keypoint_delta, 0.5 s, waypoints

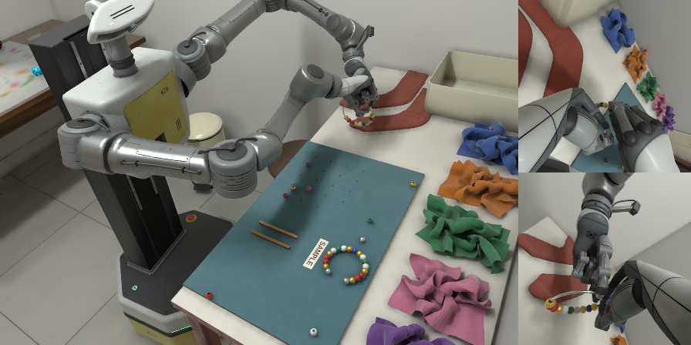R 250 665 1017, 51 86 -8, 75 -39 54, 0, tips 18 39 122, 19 62 123, 7 48 68, -11 47 60. L 212 647 1043, -44 17 -88, -59 -80 14, 1, tips 17 -39 134, 17 -63 135, 7 -49 68, -11 -47 60. Camera 786, -7 65 76, 99 11 0

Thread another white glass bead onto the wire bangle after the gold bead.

R507504499496502504490506499t499507498i501493497m500500500r500500500 L500500500503504499498496501t508485495i503517493m500500500r500500500
